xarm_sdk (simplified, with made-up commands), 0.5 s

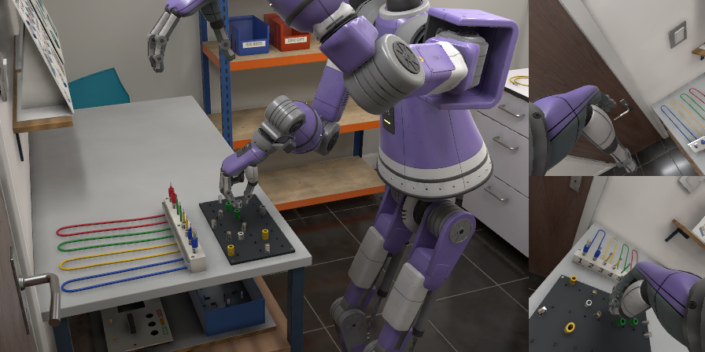R 386 -44 79, 0 -1 -100, 97 -24 0, 4, tips 15 38 124, 24 58 125, 7 56 126, -10 41 59. L 536 209 496, 0 0 -100, -100 0 0, 96, tips 15 12 123, 21 -106 124, 4 -106 125, -13 -107 122. Base. Camera 765 1157 773, -31 -84 -45, -94 35 -1
right.set_servo_cartesian([386.0, -43.8, 79.4, -179.8, 0.4, 76.2])
right.set_gripper_position(35)
right.move_thumb(15.2, 37.9, 124.5)
right.move_index(23.8, 57.9, 125.3)
right.move_middle(6.6, 55.8, 125.6)
right.move_ring(-10.0, 41.5, 59.0)
left.set_servo_cartesian([536.0, 209.0, 496.1, -179.9, -0.2, -90.0])
left.set_gripper_position(850)
left.move_thumb(15.1, 12.0, 123.1)
left.move_index(21.1, -105.7, 124.2)
left.move_middle(4.0, -106.2, 125.3)
left.move_ring(-12.5, -106.9, 121.5)
base.move(0.0, 0.0, 0.0)

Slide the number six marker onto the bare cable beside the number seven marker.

right.set_servo_cartesian([479.4, -96.8, 104.3, -179.5, -0.1, 114.2])
right.set_gripper_position(0)
right.move_thumb(14.3, 46.4, 121.4)
right.move_index(22.8, 53.9, 124.3)
right.move_middle(5.6, 51.8, 123.6)
right.move_ring(-10.0, 43.0, 56.0)
left.set_servo_cartesian([536.0, 209.2, 496.6, -179.9, -0.2, -90.0])
base.move(-0.1, 0.0, 0.0)
